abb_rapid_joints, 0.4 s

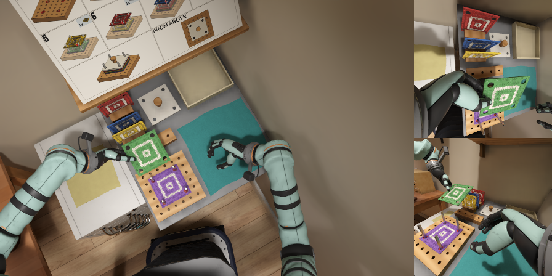R joints 15 18 5 109 94 -103 38, 429 -161 135, -25 59 -77, 92 39 0, 30, tips 13 18 105, 18 60 105, 4 61 105. L joints 50 49 -51 94 113 -70 118, 477 75 155, -27 -92 -29, -43 -15 89, 0, tips 13 -32 104, 20 -44 106, 5 -45 105. Torso joints 289. Base. Camera 275 -95 1147, 22 -5 -97, -19 -98 1
T_ROB_R: MoveAbsJ [14.9,17.8,4.8,108.6,93.6,-103.2,38.4], vmax, fine, tool0;
T_ROB_R: g_MoveTo 29.8;
T_ROB_R: Set_thumb [12.8,18.2,104.6];
T_ROB_R: Set_index [17.7,60.3,104.9];
T_ROB_R: Set_middle [3.7,60.9,104.9];
T_ROB_L: MoveAbsJ [49.8,48.9,-50.5,93.5,112.6,-69.7,118.2], vmax, fine, tool0;
T_ROB_L: g_MoveTo 0.0;
T_ROB_L: Set_thumb [12.8,-32.0,104.0];
T_ROB_L: Set_index [20.4,-44.2,105.7];
T_ROB_L: Set_middle [4.9,-44.7,105.1];
Set_torso [289.1];
Set_base [0.0,0.0,0.0];

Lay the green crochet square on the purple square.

T_ROB_R: MoveAbsJ [14.9,17.8,4.8,108.6,93.5,-103.1,38.3], vmax, fine, tool0;
T_ROB_R: g_MoveTo 30.3;
T_ROB_R: Set_thumb [12.9,18.3,104.7];
T_ROB_R: Set_index [17.7,60.6,104.9];
T_ROB_R: Set_middle [3.7,60.9,104.8];
T_ROB_L: MoveAbsJ [43.6,45.4,-54.9,94.0,125.9,-71.3,122.6], vmax, fine, tool0;
T_ROB_L: Set_thumb [14.8,-47.4,98.1];
T_ROB_L: Set_index [18.0,-35.9,102.4];
T_ROB_L: Set_middle [4.5,-37.6,101.7];
